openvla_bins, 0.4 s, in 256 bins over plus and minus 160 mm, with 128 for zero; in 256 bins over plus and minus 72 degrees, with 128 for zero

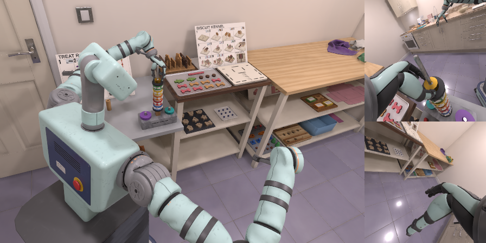R 328 190 852, -8 75 65, 62 -47 62, 81, tips 13 -10 103, 18 89 104, 3 90 105. L -124 -221 1235, -14 93 33, -97 -20 16, 15, tips 14 -20 104, 13 -59 105, 6 -37 54. Base. Camera 942, 8 -75 -65

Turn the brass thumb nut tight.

128 128 128 128 128 128 255 128 128 128 128 128 128 128 128 128 128 128 128 127 135 135 5 127 132 129 128 124 129 128 128 128 128 128 128
